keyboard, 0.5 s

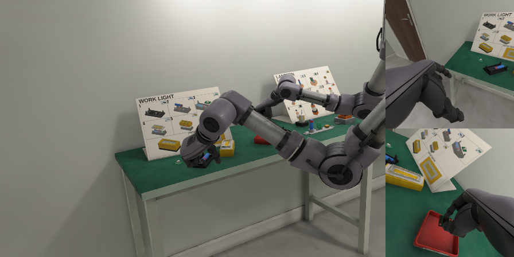R 295 409 1419, -4 100 2, -78 -4 63, 2, tips 15 34 124, 21 56 126, 5 45 63, -12 43 56, -28 39 51. L -8 350 890, 22 86 46, 93 -5 -35, 58, tips 15 3 124, 25 -95 126, 5 -44 74, -11 -40 66, -27 -38 59. Base. Camera 493, -3 27 96, 99 10 0

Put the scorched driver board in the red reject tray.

R> d11 f24 w8 x2
